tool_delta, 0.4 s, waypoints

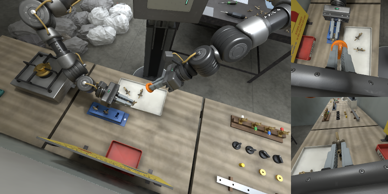R -43 596 252, 92 24 -31, -28 -15 -95, 10. L 58 476 279, -68 73 0, 31 29 91, 10. Base. Camera 1562, 5 90 43, 100 -5 0

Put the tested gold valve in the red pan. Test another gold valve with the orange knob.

R470593555469461533490 L498500499500500500490 B500500500
